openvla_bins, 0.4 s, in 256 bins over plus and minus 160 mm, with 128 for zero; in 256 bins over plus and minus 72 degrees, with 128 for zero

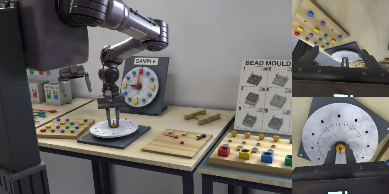R -133 108 1545, 7 96 27, -99 9 -7, 22. L -317 -26 1739, 32 92 -24, 88 -19 44, 110. Base. Camera 571, -7 -96 -27

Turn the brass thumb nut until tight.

128 128 128 133 206 150 0 128 128 128 128 128 128 254 128 128 128
